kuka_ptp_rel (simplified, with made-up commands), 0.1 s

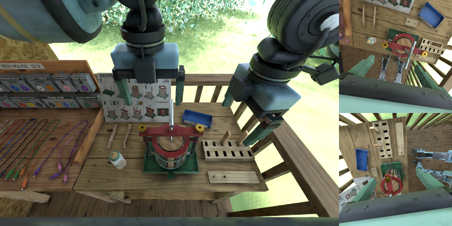R joints 152 44 -100 122 -65 88 160, 398 -170 350, 0 1 -100, -99 -11 0, 110. L joints 142 20 -85 101 -67 98 -96, 430 40 387, 0 0 -100, 0 -100 0, 110. Torso joints 364. Base. Head 0 48. Camera 208 0 588, 67 0 -75, 0 -100 0

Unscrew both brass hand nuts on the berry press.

R: PTP_REL {A1 -0.53, A2 -1.31, A3 -0.10, A4 -0.88, A5 -0.40, A6 -0.44, A7 0.33}
R: GRIP(70.0)
L: PTP_REL {A1 -0.85, A2 0.91, A3 0.25, A4 0.67, A5 -0.72, A6 0.18, A7 -3.50}
L: GRIP(70.0)
